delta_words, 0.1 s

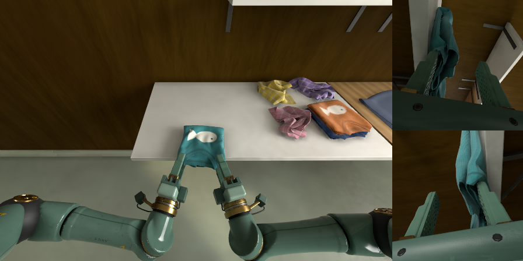R 72 433 253, -25 -9 96, 0 100 9, 51. L -45 433 258, 27 -9 96, 1 -100 -9, 52. Base. Head 0 48. Camera 1233, 0 74 67, 100 0 0

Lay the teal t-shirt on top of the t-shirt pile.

R left 1 away 5 tipnear 1 close 1 L right 1 away 5 tipnear 1 B500500500
